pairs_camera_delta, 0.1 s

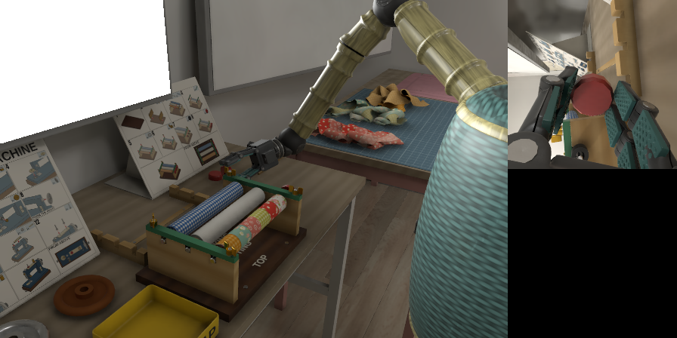R -64 6 1334, -79 40 -46, 29 91 30, 45. Base. Camera 1394, 4 -91 -41

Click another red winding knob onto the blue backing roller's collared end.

position x=+10 y=-1 z=-9 rotation rx=+1.2 ry=-13.1 rz=+3.5 grip=-9
